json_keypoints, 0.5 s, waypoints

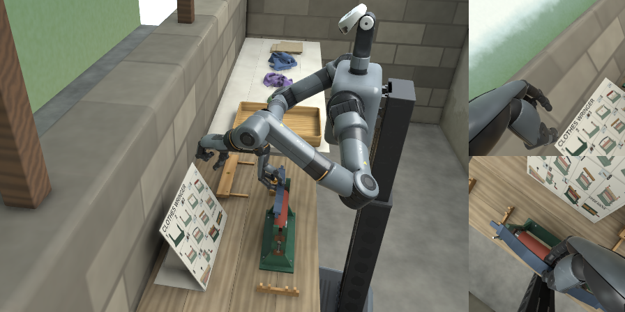R 253 237 283, -87 0 -50, 50 15 -86, 0, tips 18 48 120, 25 64 124, 6 62 123, -13 42 57. L 445 500 502, 27 -7 -96, -93 23 -27, 18, tips 17 -22 123, 26 -70 125, 6 -43 74, -13 -40 67. Base. Camera 68 1548 1225, 23 -81 -53, -96 -29 2
{"right": {"points": [356.8, 237.4, 342.9, 248.1, 235.4, 291.2, 258.0, 238.4, 274.1], "thumb": [17.8, 48.2, 120.0], "index": [25.1, 64.1, 123.7], "middle": [5.6, 61.8, 123.2], "ring": [-13.5, 42.1, 57.1]}, "left": {"points": [413.1, 508.3, 617.1, 427.0, 504.6, 496.4, 462.8, 495.8, 506.9], "thumb": [16.6, -22.0, 123.2], "index": [25.7, -70.3, 124.6], "middle": [5.6, -43.4, 74.4], "ring": [-13.1, -40.5, 66.8]}, "base": [0.0, 0.0, 0.000]}

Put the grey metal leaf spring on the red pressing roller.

{"right": {"points": [350.7, 243.7, 340.3, 241.6, 242.6, 289.2, 251.5, 245.7, 272.0], "thumb": [19.7, 62.4, 112.4], "index": [24.4, 54.8, 120.6], "middle": [5.6, 53.0, 119.5], "ring": [-13.3, 41.4, 57.7]}, "left": {"points": [413.3, 506.7, 617.6, 427.0, 503.2, 496.9, 463.1, 494.2, 507.4], "thumb": [16.7, -22.0, 123.3], "index": [25.8, -70.3, 124.6], "middle": [5.6, -43.4, 73.8], "ring": [-13.1, -40.5, 66.9]}}
